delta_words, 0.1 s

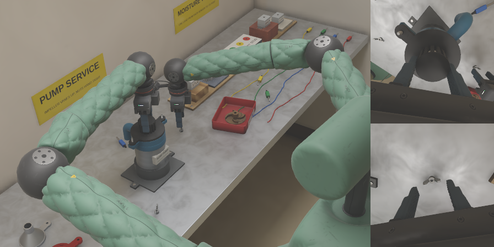R -91 1144 1539, 0 100 0, 10 0 100, 53. L -184 993 1328, -1 100 0, 11 0 99, 55. Camera 1199, -4 60 80, 100 6 0

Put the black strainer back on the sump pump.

R down 10 cw 1 L down 1 tipaway 0 close 10
